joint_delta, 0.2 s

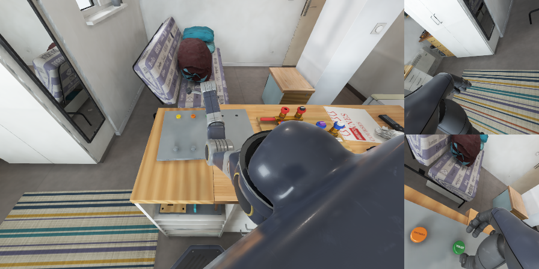R joints 31 51 9 50 -18 -65 18, 575 -590 969, 0 0 -100, 57 -82 0, 38, tips 15 20 124, 24 74 125, 6 73 125, -10 40 66, -22 39 60. L joints 89 54 -77 120 50 -82 18, 422 330 1065, 0 0 -100, -100 0 0, 96, tips 15 12 123, 21 -106 124, 4 -106 125, -13 -107 122, -28 -104 102. Torso joints 690. Base. Head -45 48. Camera 89 -56 1549, 47 -47 -74, -71 -71 0

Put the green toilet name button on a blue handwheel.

R501489500484498528507501t500500500i500500500m500500500r500500500l500500500 B500500500
